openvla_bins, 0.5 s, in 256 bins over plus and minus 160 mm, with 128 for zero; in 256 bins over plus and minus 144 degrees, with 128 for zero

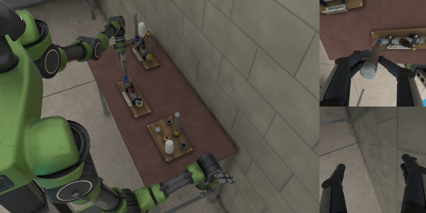R 251 351 1234, 55 41 72, 79 -54 -29, 126, tips 0 -75 146, 12 74 147, -12 74 147. L -224 -290 1716, -4 48 87, 28 84 -46, 17, tips 0 20 144, 12 -14 146, -12 -14 146. Base. Camera 2129, -1 -63 -78

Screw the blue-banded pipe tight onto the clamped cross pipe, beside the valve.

128 128 128 128 128 128 255 128 128 128 128 128 128 128 128 128 128 128 129 129 162 169 4 128 128 128 128 128 128 128 128 128 128 128 128
